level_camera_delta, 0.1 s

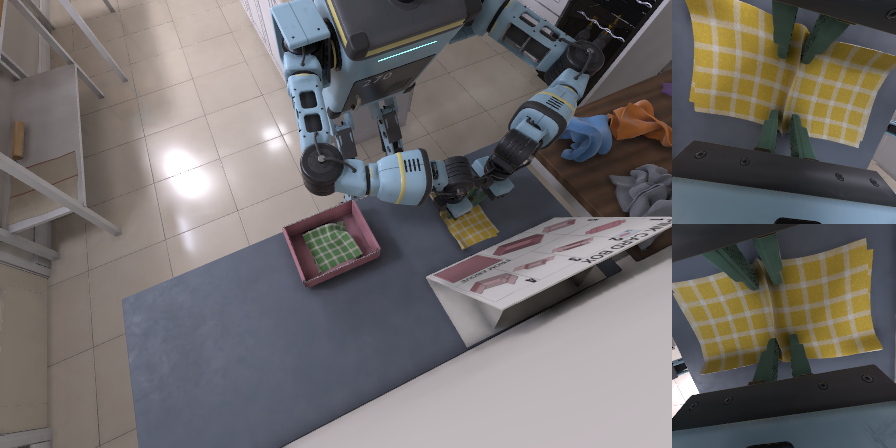R 280 803 437, 19 98 9, 41 1 -91, 17. L 357 803 477, -17 98 -8, -39 0 92, 17. Base. Camera 819, -5 89 45, 100 6 0

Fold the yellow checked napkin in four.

R500502500500500500498 L500501500500500500499
